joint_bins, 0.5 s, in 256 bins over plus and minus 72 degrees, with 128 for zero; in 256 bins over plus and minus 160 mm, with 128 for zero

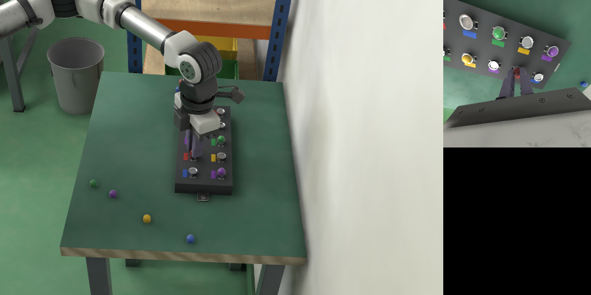R joints -39 99 92 94 81 88 108, 778 -73 855, 0 0 -100, 31 -95 0, 13. Torso joints 551. Camera 577 -927 1701, 21 69 -69, 97 -22 8

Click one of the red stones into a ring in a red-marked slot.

128 127 129 128 129 127 128 0 128
